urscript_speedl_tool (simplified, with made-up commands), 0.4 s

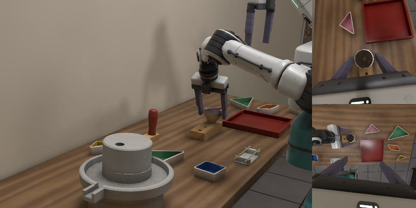R 394 203 1716, -1 100 0, 66 0 75, 128. L 245 483 1676, 20 91 35, 88 0 -48, 86. Base. Camera 553, 1 26 96, 100 -5 0

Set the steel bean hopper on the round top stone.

right: speedl(in_tool([0.000, 0.000, 0.000, 0.00, 0.00, 0.00]), a=5)
right: rq_move(0)
left: speedl(in_tool([0.000, 0.000, 0.002, 0.00, 0.00, 0.00]), a=5)
left: rq_move(163)
set_base([0.000, 0.000, 0.000])
